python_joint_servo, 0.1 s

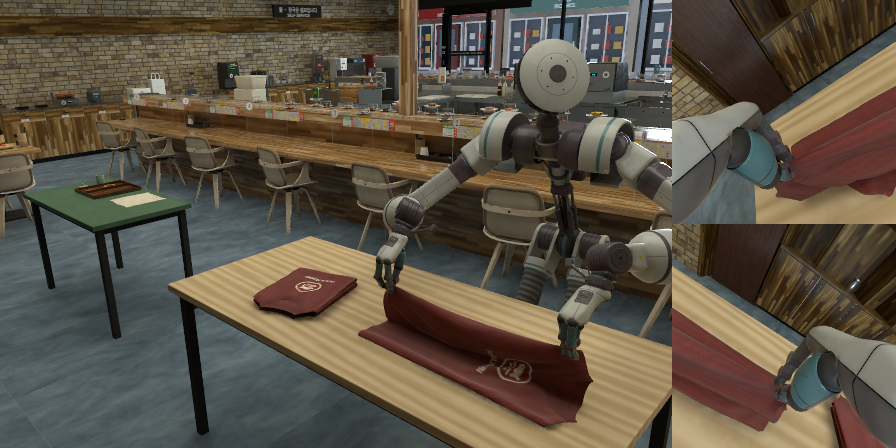R joints 59 42 -37 115 28 -82 44, 724 -206 155, 5 0 -100, 100 -1 5, 0, tips 23 50 153, 31 67 155, 4 58 153. L joints 59 63 -39 108 45 -61 38, 733 393 154, 4 0 -100, -100 1 -4, 0, tips 22 -44 154, 31 -63 155, 6 -65 154. Torso joints 450. Base. Camera 2020 899 909, -66 -69 -30, -71 70 -4
right.servo_j([1.024, 0.736, -0.643, 2.014, 0.481, -1.436, 0.776])
right.gripper.move(0.000)
right.move_thumb(0.023, 0.050, 0.153)
right.move_index(0.031, 0.067, 0.155)
right.move_middle(0.004, 0.058, 0.153)
left.servo_j([1.034, 1.107, -0.677, 1.887, 0.792, -1.072, 0.656])
left.gripper.move(0.000)
left.move_thumb(0.022, -0.044, 0.154)
left.move_index(0.031, -0.063, 0.155)
left.move_middle(0.006, -0.065, 0.154)
torso.move(0.450)
base.move(0.000, 0.000, 0.000)

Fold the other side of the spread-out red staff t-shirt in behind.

right.servo_j([1.091, 0.708, -0.637, 1.957, 0.532, -1.476, 0.738])
right.move_thumb(0.027, 0.086, 0.136)
right.move_index(0.029, 0.041, 0.142)
right.move_middle(0.007, 0.049, 0.148)
left.servo_j([1.112, 1.060, -0.683, 1.828, 0.837, -1.141, 0.597])
left.move_thumb(0.026, -0.086, 0.135)
left.move_index(0.028, -0.036, 0.142)
left.move_middle(0.007, -0.054, 0.148)
